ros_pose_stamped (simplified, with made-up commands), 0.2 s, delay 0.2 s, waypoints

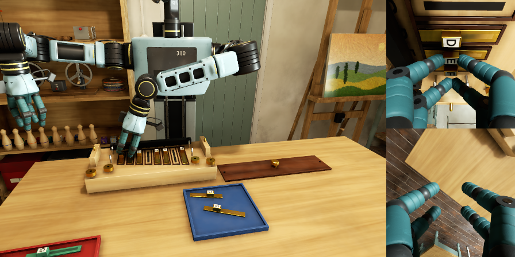R 459 -382 193, 0 0 -100, 62 78 0, 27, tips 19 -22 131, 19 22 131, -19 22 131, -19 -22 131. L 415 -144 75, 6 -37 -93, 99 15 0, 13, tips 18 15 130, 19 -15 130, -19 -3 130, -19 7 130. Base. Camera 1083 46 442, -92 4 -40, 4 100 1
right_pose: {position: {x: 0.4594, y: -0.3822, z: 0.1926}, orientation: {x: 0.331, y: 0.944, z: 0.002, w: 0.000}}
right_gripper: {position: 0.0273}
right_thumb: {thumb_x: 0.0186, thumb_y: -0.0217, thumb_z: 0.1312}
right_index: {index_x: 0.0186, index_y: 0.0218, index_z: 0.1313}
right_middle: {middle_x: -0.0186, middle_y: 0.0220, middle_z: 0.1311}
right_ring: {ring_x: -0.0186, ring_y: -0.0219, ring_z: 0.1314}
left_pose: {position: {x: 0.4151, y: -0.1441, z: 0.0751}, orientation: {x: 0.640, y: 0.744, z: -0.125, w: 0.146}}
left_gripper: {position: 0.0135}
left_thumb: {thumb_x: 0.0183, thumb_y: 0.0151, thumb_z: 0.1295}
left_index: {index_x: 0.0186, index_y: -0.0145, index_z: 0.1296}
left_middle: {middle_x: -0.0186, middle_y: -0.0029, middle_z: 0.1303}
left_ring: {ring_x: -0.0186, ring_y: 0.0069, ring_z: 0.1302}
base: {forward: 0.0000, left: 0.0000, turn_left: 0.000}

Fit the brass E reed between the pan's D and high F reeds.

right_pose: {position: {x: 0.4612, y: -0.3822, z: 0.1921}, orientation: {x: 0.331, y: 0.944, z: 0.002, w: 0.000}}
right_gripper: {position: 0.0274}
right_thumb: {thumb_x: 0.0186, thumb_y: -0.0216, thumb_z: 0.1312}
right_index: {index_x: 0.0186, index_y: 0.0222, index_z: 0.1314}
right_middle: {middle_x: -0.0186, middle_y: 0.0215, middle_z: 0.1312}
right_ring: {ring_x: -0.0186, ring_y: -0.0218, ring_z: 0.1315}
left_pose: {position: {x: 0.4157, y: -0.1459, z: 0.0627}, orientation: {x: 0.640, y: 0.744, z: -0.126, w: 0.146}}
left_gripper: {position: 0.0002}
left_thumb: {thumb_x: 0.0184, thumb_y: -0.0034, thumb_z: 0.1211}
left_index: {index_x: 0.0186, index_y: 0.0138, index_z: 0.1142}
left_middle: {middle_x: -0.0186, middle_y: 0.0245, middle_z: 0.1107}
left_ring: {ring_x: -0.0186, ring_y: -0.0209, ring_z: 0.1114}
base: {forward: 0.0003, left: 0.0004, turn_left: 0.000}
